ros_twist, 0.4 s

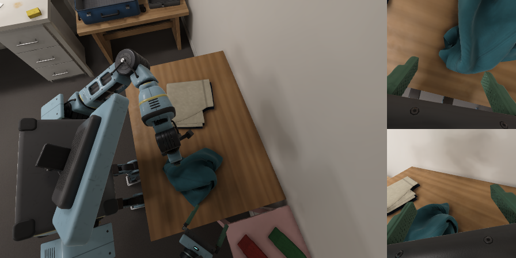R 502 -279 1043, 73 64 -22, 66 -75 0, 110. L 430 3 974, 1 0 -100, 7 -100 0, 94. Base. Camera 460 -191 1763, 10 33 -94, 96 -28 0

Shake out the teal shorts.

right_twist: {linear: {x: 0.000, y: 0.000, z: 0.000}, angular: {x: 0.00, y: 0.00, z: 0.00}}
right_gripper: {position: 0.110}
left_twist: {linear: {x: -0.079, y: -0.104, z: -0.066}, angular: {x: 0.01, y: 0.00, z: 0.03}}
left_gripper: {position: 0.090}
cmd_vel: {linear: {x: 0.000, y: 0.000}, angular: {z: 0.000}}
